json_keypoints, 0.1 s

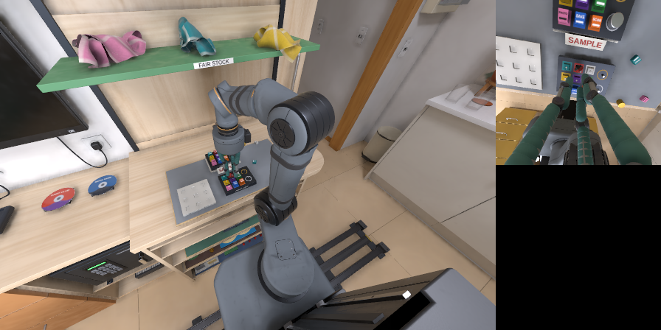R 424 20 76, 0 1 -100, 81 -59 -1, 22. Base. Head -24 48. Camera 13 136 581, 61 -28 -74, -41 -91 0
{"arm": {"points": [424.3, 18.5, 196.3, 406.7, 32.1, 76.5, 440.9, 7.1, 76.1]}, "base": [0.0, 0.0, 0.000], "head": [-0.423, 0.833]}

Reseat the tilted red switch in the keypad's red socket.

{"arm": {"points": [434.3, 18.2, 194.7, 419.2, 32.9, 74.7, 450.7, 4.6, 74.8]}, "base": [0.0, 0.1, 0.000]}
